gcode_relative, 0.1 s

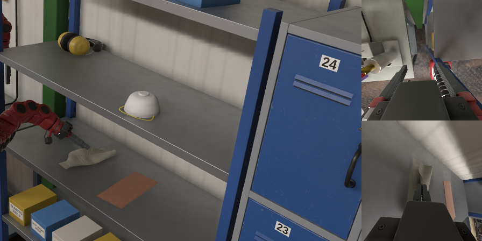R 741 -76 45, 58 -57 -58, -5 -74 67, 2. L 622 357 236, 0 0 -100, 0 -100 0, 80. Camera -446 -1409 1057, 73 53 -43, 63 -76 13

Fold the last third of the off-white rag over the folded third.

T1 G91 G1 X-0.4 Y2.7 Z-0.7 A0.0 B0.0 C0.0 S11.9
T2 G91 G1 X-0.1 Y-0.4 Z0.1
